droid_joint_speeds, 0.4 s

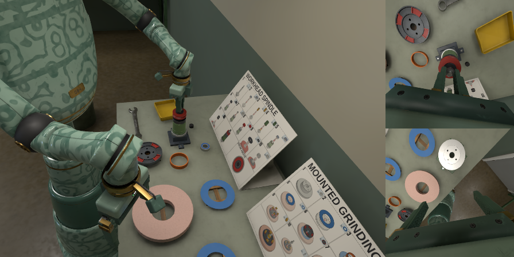R joints 30 -10 10 89 96 158 100, 469 -239 278, 0 0 -100, 0 -100 0, 110. L joints 17 47 -41 105 79 -104 75, 344 296 176, 0 0 -100, -6 100 0, 18. Torso joints 605. Base. Camera 684 -469 811, -25 70 -67, 92 39 6

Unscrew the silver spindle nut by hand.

[0.00, 0.00, 0.00, -0.01, 0.01, -0.01, 0.01, 0.00, -0.12, -0.11, 0.20, 0.00, -0.04, -0.14, 2.14, 1.00, 0.000, 0.000, 0.000, 0.000]
